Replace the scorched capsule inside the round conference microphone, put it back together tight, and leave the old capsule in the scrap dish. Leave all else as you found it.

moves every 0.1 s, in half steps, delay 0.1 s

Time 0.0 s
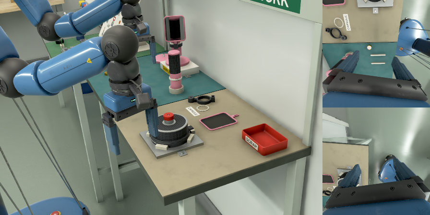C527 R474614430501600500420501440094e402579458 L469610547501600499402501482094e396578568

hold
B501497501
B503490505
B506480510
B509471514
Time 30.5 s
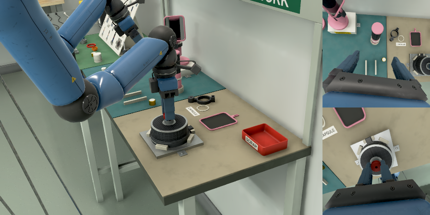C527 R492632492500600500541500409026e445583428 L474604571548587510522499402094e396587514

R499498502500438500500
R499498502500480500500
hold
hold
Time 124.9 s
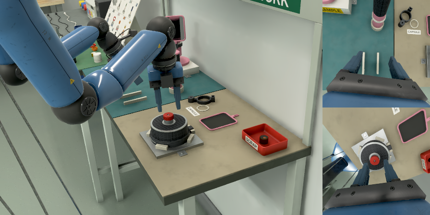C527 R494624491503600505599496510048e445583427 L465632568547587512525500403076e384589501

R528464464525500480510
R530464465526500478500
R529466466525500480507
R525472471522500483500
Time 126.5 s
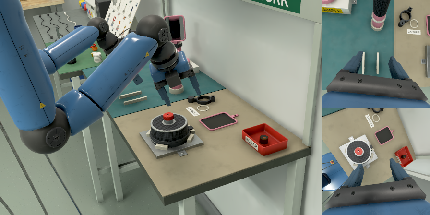C527 R504610479526590535595470504075e433588409 L465631567547587512525500403076e384589501

done
